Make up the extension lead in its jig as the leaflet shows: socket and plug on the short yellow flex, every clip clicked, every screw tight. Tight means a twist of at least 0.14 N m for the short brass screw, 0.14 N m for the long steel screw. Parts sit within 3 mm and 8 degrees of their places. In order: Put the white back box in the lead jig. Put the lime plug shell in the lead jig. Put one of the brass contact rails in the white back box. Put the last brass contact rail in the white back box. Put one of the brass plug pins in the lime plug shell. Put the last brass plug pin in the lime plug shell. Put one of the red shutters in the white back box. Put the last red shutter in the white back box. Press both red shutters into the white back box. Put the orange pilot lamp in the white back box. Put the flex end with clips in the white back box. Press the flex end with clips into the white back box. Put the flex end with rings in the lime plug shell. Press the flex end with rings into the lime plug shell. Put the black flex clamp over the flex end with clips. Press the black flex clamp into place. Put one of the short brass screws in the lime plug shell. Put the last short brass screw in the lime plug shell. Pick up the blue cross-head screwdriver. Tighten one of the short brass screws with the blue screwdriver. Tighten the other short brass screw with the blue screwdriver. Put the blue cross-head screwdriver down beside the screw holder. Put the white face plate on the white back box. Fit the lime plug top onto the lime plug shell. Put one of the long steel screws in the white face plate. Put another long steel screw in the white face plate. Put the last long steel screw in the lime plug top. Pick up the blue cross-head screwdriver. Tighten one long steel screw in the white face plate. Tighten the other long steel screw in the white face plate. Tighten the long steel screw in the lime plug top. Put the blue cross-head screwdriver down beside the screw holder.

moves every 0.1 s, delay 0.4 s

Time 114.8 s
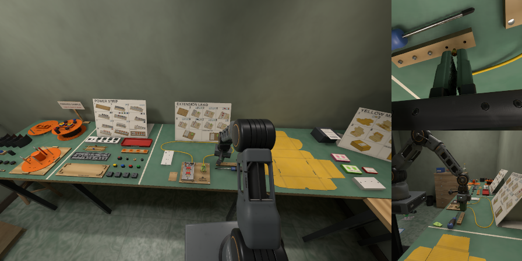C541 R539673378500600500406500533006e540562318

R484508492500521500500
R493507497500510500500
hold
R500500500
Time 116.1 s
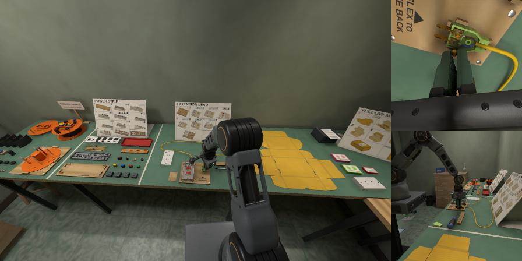C541 R519678367500600500453500588006e531561316

hold
R500500500500500500510
R500500500500500500507
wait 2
R500498500
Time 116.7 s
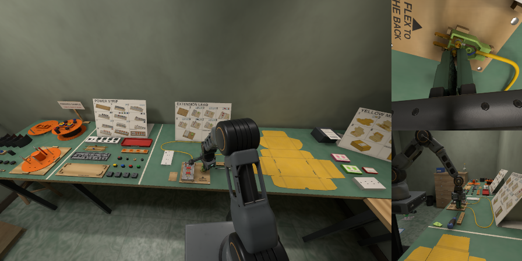C541 R519680367500600500453500588006e530562317

R500495500
R500495500
hold
hold
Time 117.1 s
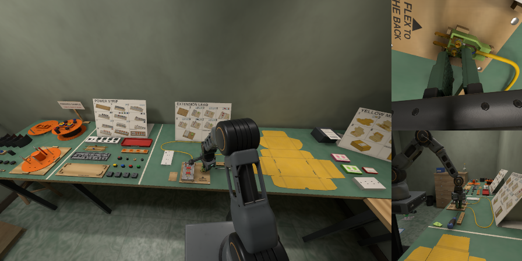C541 R519680367500600500453500588013e530562317

R504490500500500500533
R509481500500497500500
R517485500500482501500
R524495499500465500500
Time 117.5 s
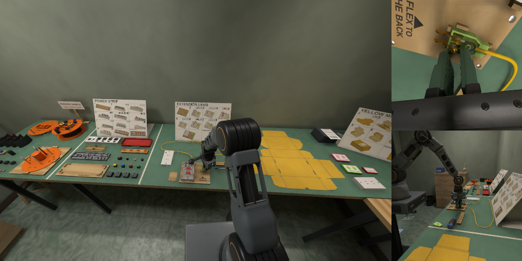C541 R519678367500600500453500588013e530561316

R531500500500456500500
R535500500500454500500
R537501500500454500500
R536501500500454500500
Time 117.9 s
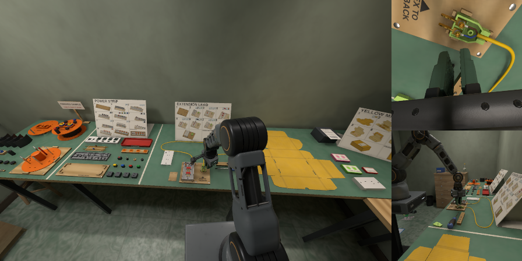C541 R523673367500600500444500583013e533558313

R536501500500454500500
R537500500500454500500
R537500500500454500500
R536501499500454500500
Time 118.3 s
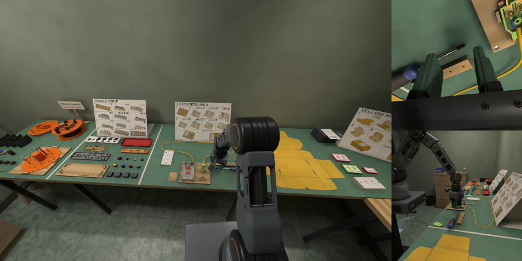C541 R539673367500600500402500522046e542557313

R536501499500454499500
R536501500500454499500
R536500500500454500500
R535500500500455500500
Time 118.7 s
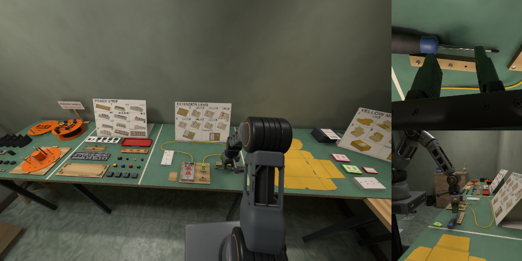C541 R555673368499600500410499455046e550558314

R531500500500460500500
R525501500500468500500
R515501500500482500500
hold
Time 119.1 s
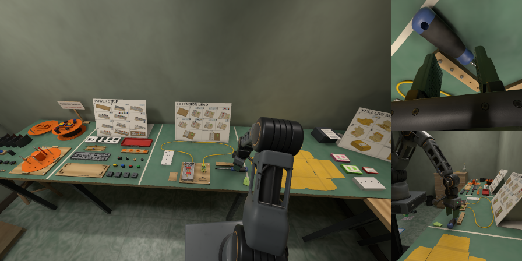C541 R571673367500600500459500409046e557559314

hold
hold
R500511500
R500522500
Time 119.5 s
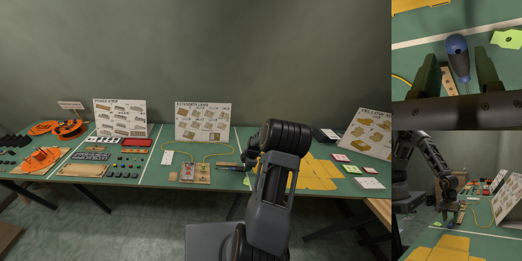C541 R580674368500600500496500400046e561561314

R500527501
R500524501
R500515500
hold
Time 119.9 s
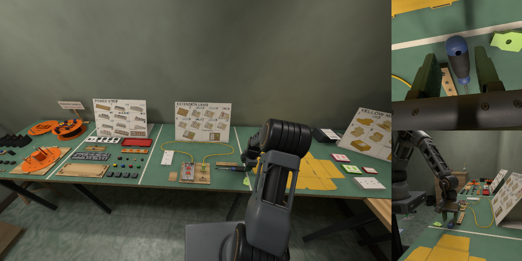C541 R580675368500600500496500400046e561562315

hold
R500500499501500500474
R500500500
hold
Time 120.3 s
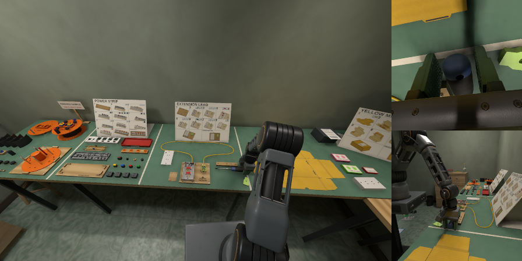C541 R580685368500600500495500400046e563567319

hold
hold
hold
hold
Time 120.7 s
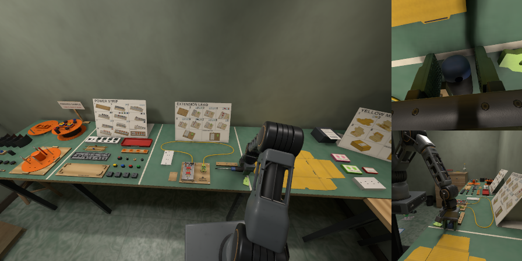C541 R580685368500600501495501400046e563567319

hold
R497490500499500495500
R494479500499500490500
R487469500499499483500
R483465500499500478500
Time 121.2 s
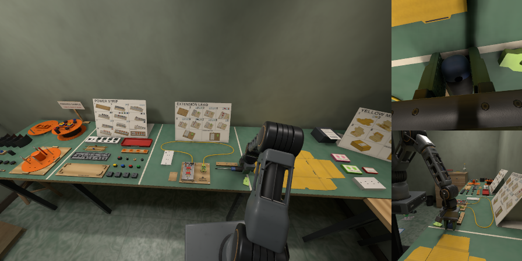C541 R580685368500600501495501400033e563567319

R481466501499500478500
R482473502499500481500
R486485501499500488500
R491495501500501494500
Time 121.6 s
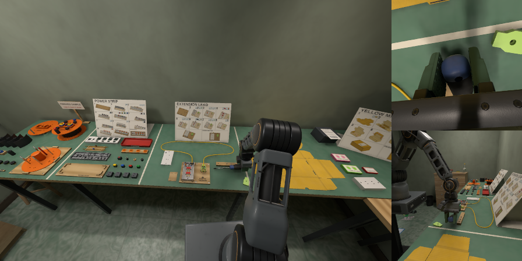C541 R575673368523597499496500400033e553559315

hold
R499501500500500500500
hold
hold
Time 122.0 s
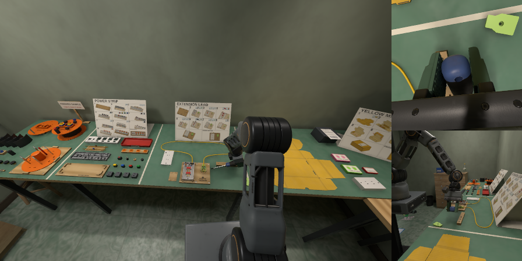C541 R568666368542591499496500400033e545557312

R498501500500500500508
R496502500
R495500500500500501500
R495496500500500502500
R493494501500499503508
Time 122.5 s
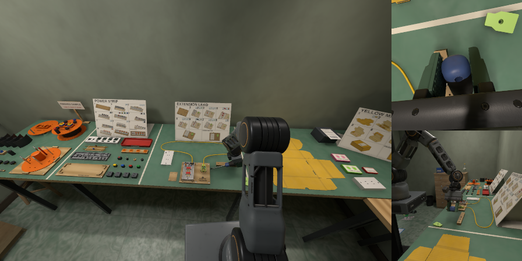C541 R568666368542591499496500400033e545557313

R492493501500499504500
R490491500500500505508
R488490500500500505500
R487490500500500506500
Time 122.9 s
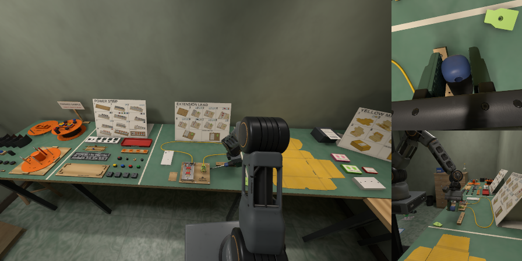C541 R566665368540592499496501400034e544556312

R485489501500500506500
R484488501500500507500
R483488501500500508508
R481488501500500508500
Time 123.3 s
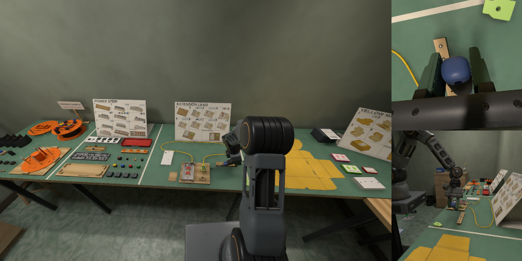C541 R563661368534594499496501400033e544553308

R479488501500500508500
R478488501501500509500
R477490501501500509500
R476493501500500509500
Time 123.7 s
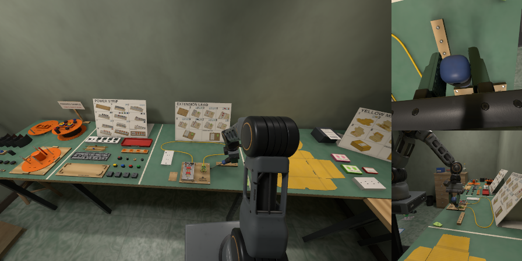C541 R557657368526597499496500400032e543551306

R475495502500500509500
R476497501500500509500
R477499501500500508500
R479501501500500505500
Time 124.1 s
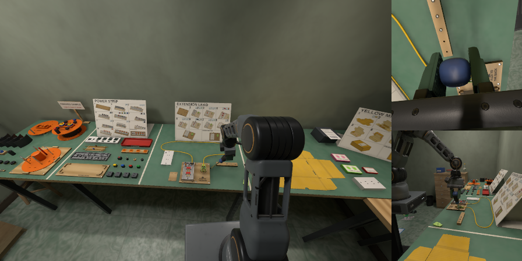C541 R547650369512599500496501400032e542549301

R481502501
R485503500
R489504500
R494505500
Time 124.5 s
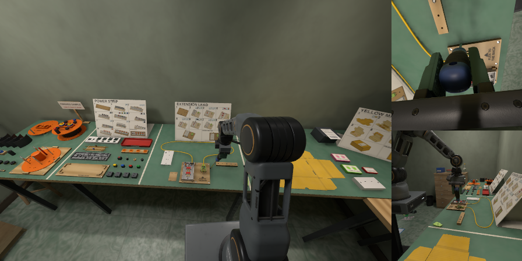C541 R537647370501600500496501400032e540548300

R496506500
hold
hold
hold
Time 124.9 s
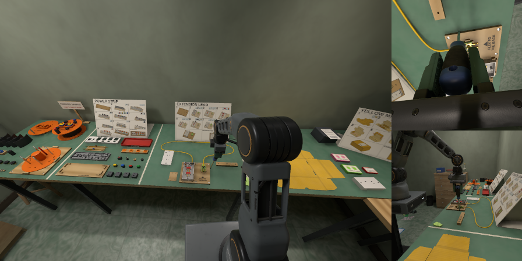C541 R532646370500600501496501400032e539548300

R500503500499500500490
R500499499
R500489499
R500477500500498500500
R496475501501488499500
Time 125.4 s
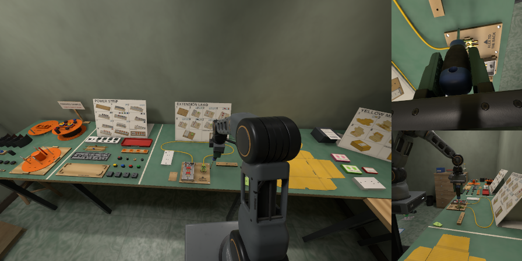C541 R531646370500600501496501400032e539548300

R491479502501475497500
R486488501501463496500
R483495500501455495500
R483499497502452495500
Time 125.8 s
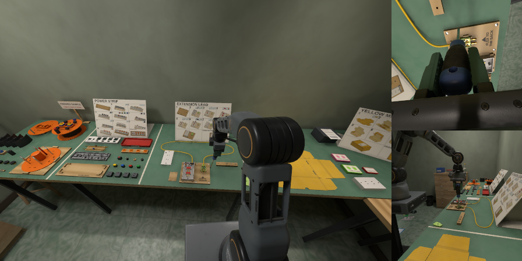C541 R531640370500600500500500400032e539546296

R483500494504452496500
R485500492504453498500
R487500492504456498500
R491504493503468499500
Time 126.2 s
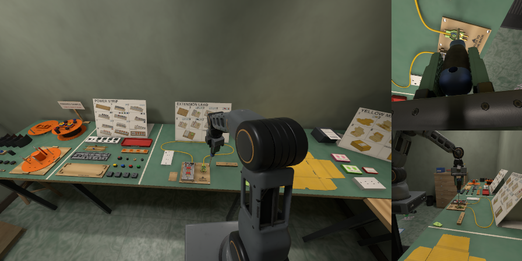C541 R525636370506600504554500416031e536545294

R494508494502481499500
R497506497501491500500
hold
hold
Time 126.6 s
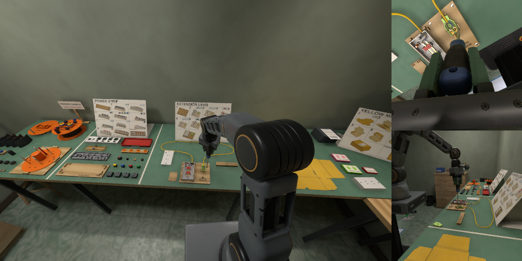C541 R518636366504599514595500468031e535543288

R497501502
R494503503
R495505502
R498505501
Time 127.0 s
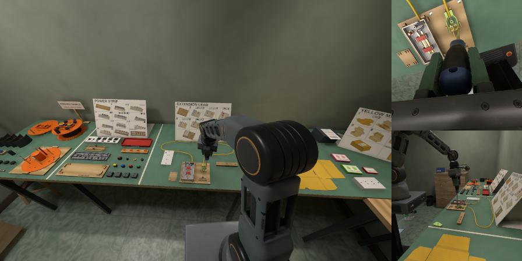C541 R517638365503599516598500480031e535543288

hold
R500502500
hold
hold
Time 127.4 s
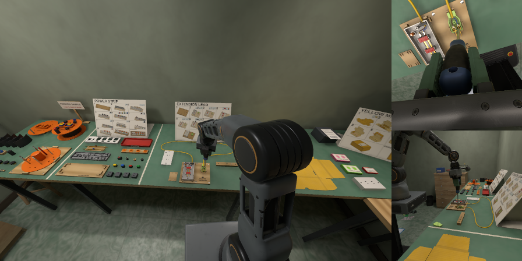C541 R516639366503599516598501479031e535544290

R500502500500525500500
R500502500500550499500
R500502500500560499500
R500502500500560500500
R501502499500560500500
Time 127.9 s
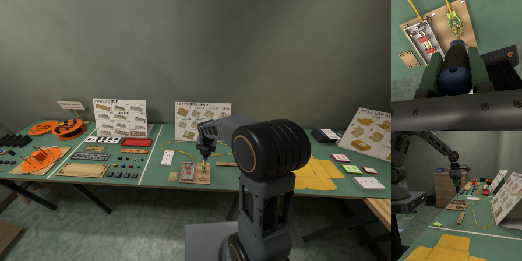C541 R516640366503599516598500479031e534544290

R500502499500561500500
R500501499501561500500
R500501500501561500500
R500501500500560500500
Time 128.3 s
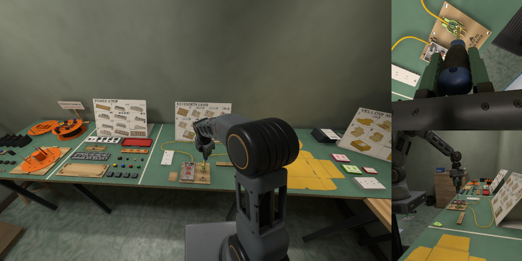C541 R515640366514599508553500415031e532546294

R499501500500560500500
R499501500501560500500
R499501500501560500500
R499501501501560500500
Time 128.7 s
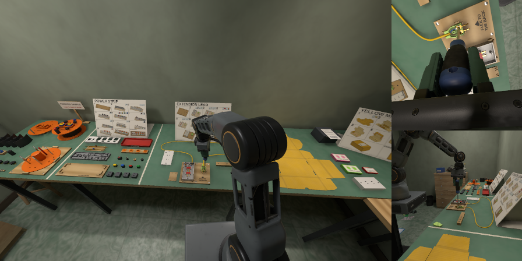C541 R516640366514599493457500410031e531549300

R500501501500560500500
R500501501501560500500
R500501500501560500500
R499501501501560500500
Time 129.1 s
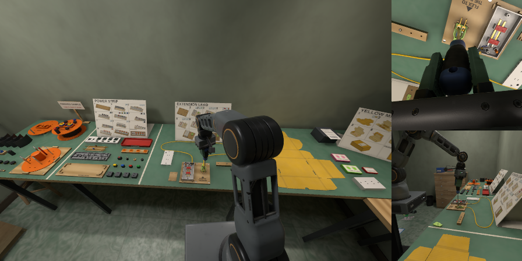C541 R515640366504599484403501477031e532550302

R500501501500560500500
R500501501500560500500
R500502501500560500500
R500502501500560499500
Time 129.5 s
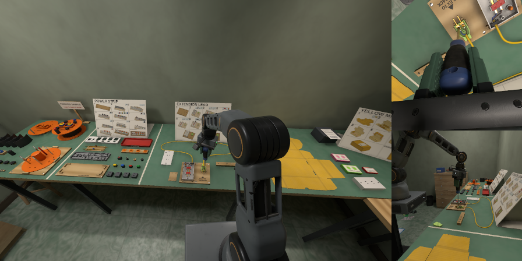C541 R515640366490599487421500562031e535548299

R500502500500556499500
R500502500500535500500
R500501500500513500500
hold
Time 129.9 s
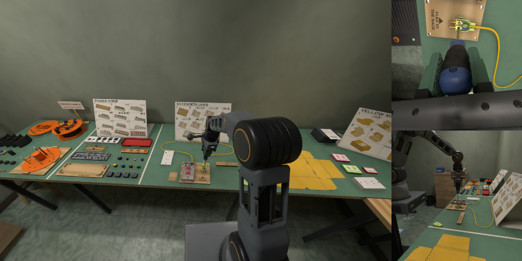C541 R515640366484599500499500600031e536546295

hold
R500498500500494500500
R500496500500485500500
R500496500500467500500
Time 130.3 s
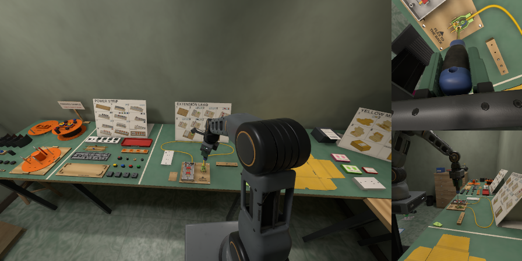C541 R515640366485599506541500591031e536545293

R500497499500451500500
R500499500500443501500
R500499500500441501500
R501500500500441500500
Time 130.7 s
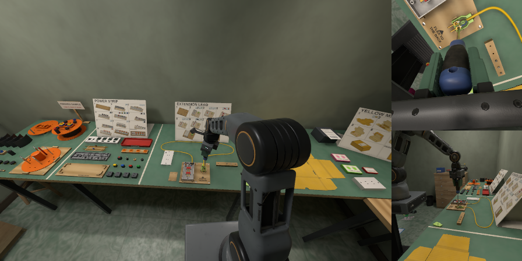C541 R515639366485599504526500597031e537545294

R500500499500442500500
R500500499500442500500
R501500500500441500500
R501500500500441500500
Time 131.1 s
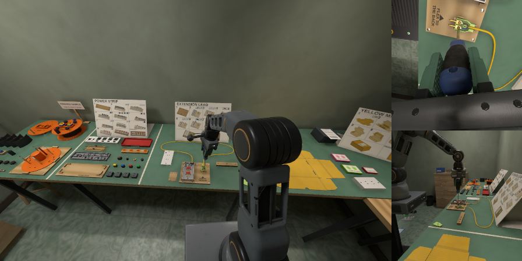C541 R515639366487599491445500584031e536547298

R500500500500442500500
R501499500500442500500
R501499500500441500500
R501500500500441501500
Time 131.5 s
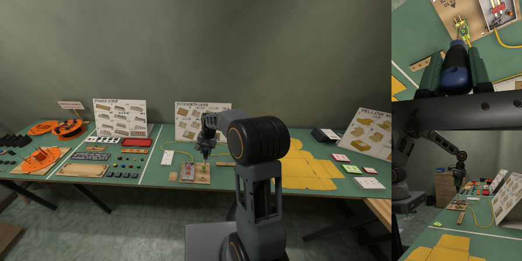C541 R515639366497599485403500522031e534549301

R500500500499442500500
R500500500500442500500
R500500501500441500500
R501500500500441500500
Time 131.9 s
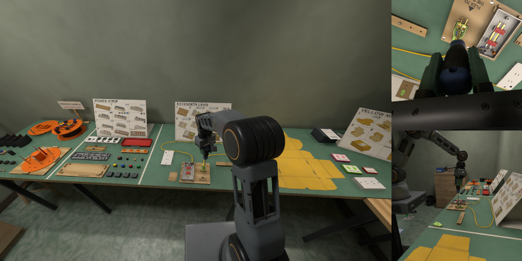C541 R516639366510599488421501439031e532549300

R500500501500442500500
R500500500499442501500
R500499500499441501500
R500499501500441500500
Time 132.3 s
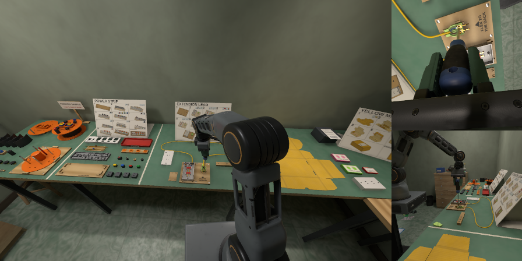C541 R516639366516599501507500400031e531546295

R499500500500445500500
R500504500500466500500
R501506500500492500500
R500505500500523500500
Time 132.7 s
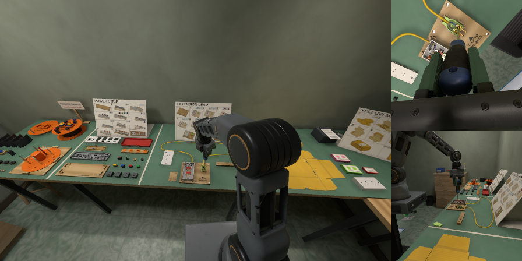C541 R516639366509599512581500441031e533544291

R500502500500547500500
R500502500500558500500
R500502500500561500500
R500502499500561500500
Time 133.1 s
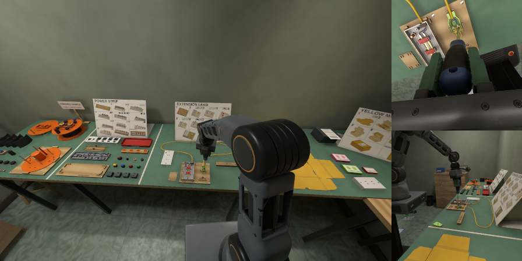C541 R515640366504599515597500476031e534544291

R500502499500561500500
R500502499501561500500
R499502500501561500500
R499502500501561500500
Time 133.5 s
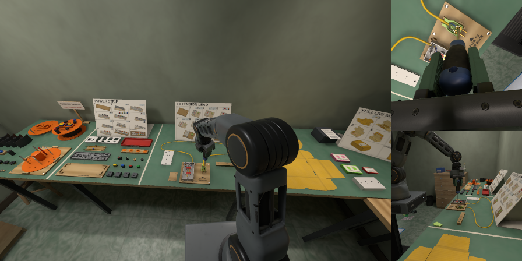C541 R516640366515599507543500410031e531546295

R499502500501561500500
R500502500501561500500
R500502501501561500500
R499502501501561500500
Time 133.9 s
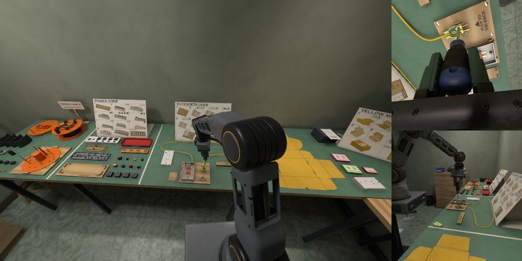C541 R516640366515599493457500410031e531549300

R499502501501561500500
R499502501501561500500
R500502501501561500500
R499502501501561499500
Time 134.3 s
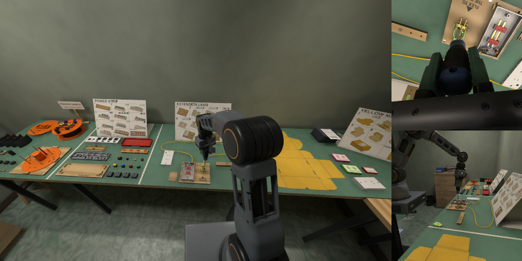C541 R515640366504599484403500477031e533550302

R499502501500561499500
R500502501500561500500
R500502501500561500500
R500502501500562499500
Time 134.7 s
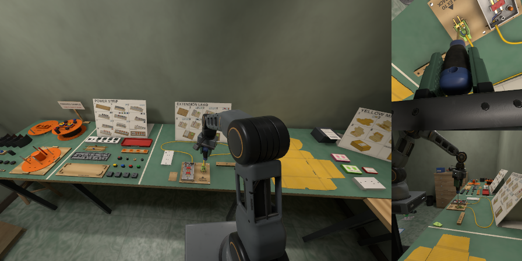C541 R515640366490599487421500561031e535548300

R500503501500557499500
R500502500500536500500
R500502500500514500500
hold
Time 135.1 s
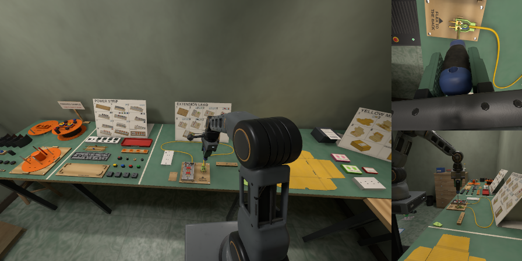C541 R515640366484599498487500599031e536546296

hold
R500499500500494500500
R500496500500486500500
R500495500500468500500
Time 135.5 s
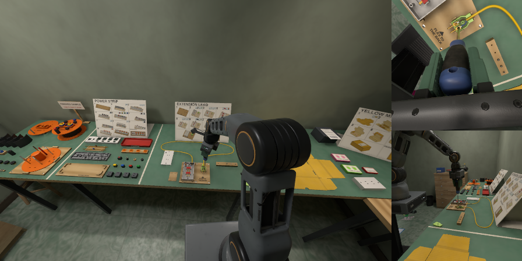C541 R515640366485599506541500591031e537545293

R500497499500451500500
R500499499500443500500
R500499500500442500500
R500500500500441500500
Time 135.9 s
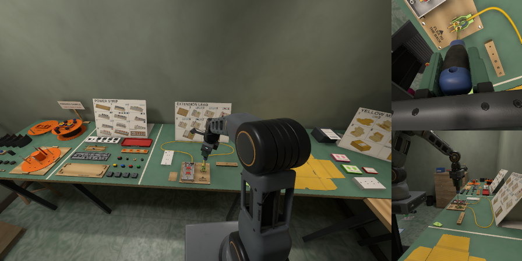C541 R515639366485599504526500597031e537545294

R500500500500441501500
R500500499500441501500
R501500499500442500500
R501500500500442500500
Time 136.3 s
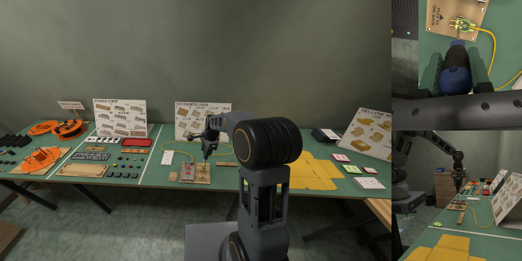C541 R515639366487599492446500584031e536547298

R500500500500441500500
R501500500500441500500
R501500500500442500500
R501500501500442500500
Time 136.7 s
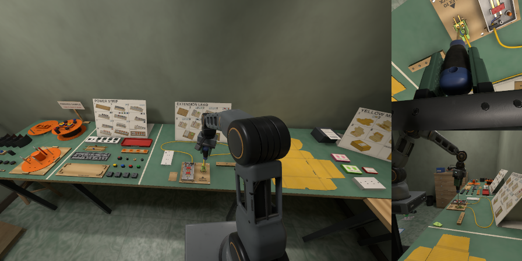C541 R515639366496599485403500522031e534549300

R500500500500441500500
R500499500500441500500
R500499501500442500500
R500500501500442500500
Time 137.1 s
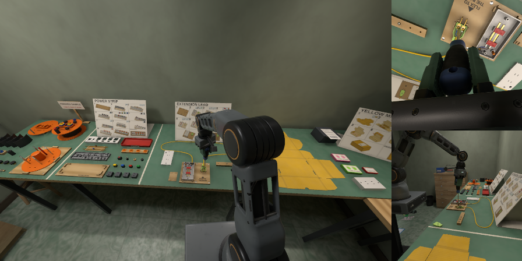C541 R516639366510599487420500439031e532549300

R500500500500442501500
R500500500499441501500
R501500500500441500500
R500500501500442500500
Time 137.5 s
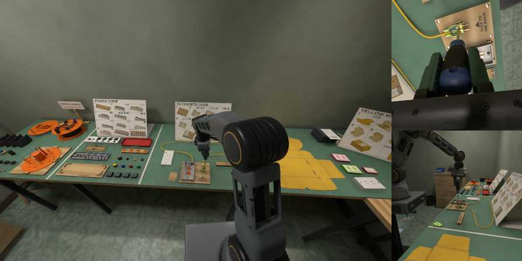C541 R516639366516599501507500400031e531546295

R499500500500446500500
R500503500500465500500
R501506500500491500500
R500505500500523500500
